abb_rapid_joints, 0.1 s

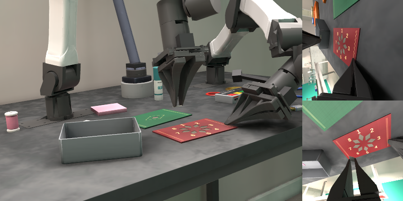R joints 20 9 106 50 104 40, 383 -195 67, 32 -15 -94, 36 93 -2, 11. L joints 31 63 52 46 37 24, 432 -91 11, -23 -79 -57, 17 55 -82, 0. Camera 947 -734 236, -75 62 -21, 65 76 -5
T_ROB_R: MoveAbsJ [20.5,9.3,106.3,49.8,104.3,39.6], vmax, fine, tool0;
T_ROB_R: g_MoveTo 10.9;
T_ROB_L: MoveAbsJ [30.7,62.9,51.6,46.0,37.4,23.6], vmax, fine, tool0;
T_ROB_L: g_MoveTo 0.0;

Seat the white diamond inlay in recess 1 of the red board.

T_ROB_R: MoveAbsJ [25.2,13.9,105.5,49.3,109.9,55.4], vmax, fine, tool0;
T_ROB_R: g_MoveTo 7.2;
